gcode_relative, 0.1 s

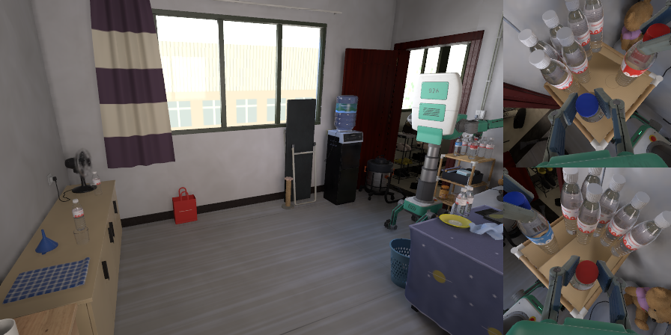R 524 -80 1035, 56 36 -75, 54 -84 0, 27. L 528 69 1034, 53 -39 -75, -59 -81 0, 27. Base. Camera -2753 -1814 1621, 36 88 -29, 92 -38 -1

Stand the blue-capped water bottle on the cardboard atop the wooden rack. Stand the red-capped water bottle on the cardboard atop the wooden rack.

T1 G91 G1 X0.0 Y0.0 Z0.0 A0.0 B0.0 C0.0 S67.7
T2 G91 G1 X0.0 Y0.0 Z0.0 A0.0 B0.0 C0.0 S66.9
